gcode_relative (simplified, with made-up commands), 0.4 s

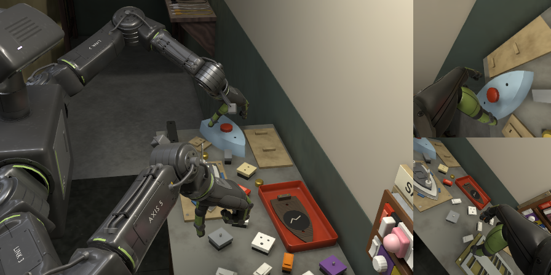R 418 -225 153, 0 0 -100, 94 34 0, 68, tips 15 5 125, 24 88 126, 6 88 126, -10 40 66, -21 39 59. L 546 297 75, -13 32 -94, -93 -38 0, 96, tips 15 13 123, 23 -106 124, 6 -106 125, -10 -40 66, -21 -39 60. Base. Camera 271 -856 782, 15 82 -55, 99 -16 3

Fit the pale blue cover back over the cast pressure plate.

T1 G91 G1 X0.0 Y0.0 Z0.0 A0.0 B0.0 C0.0 S68.2
T2 G91 G1 X-0.1 Y0.2 Z-15.5
